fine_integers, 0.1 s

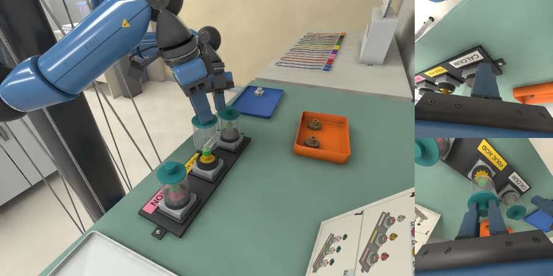R 393 -16 176, 18 16 -97, -67 74 0, 20. L 362 176 64, 29 -35 -89, 77 64 0, 0. Base. Camera 574 -387 403, -35 74 -58, 92 39 -7
39270,-1589,17607,-10404,27199,1331,1995,36224,17600,6362,11457,24508,-2770,0,0,0,0

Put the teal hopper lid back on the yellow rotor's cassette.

39181,-1579,15782,-10405,27199,1333,0,36238,17600,6354,11456,24510,-2771,39,0,-14,-2
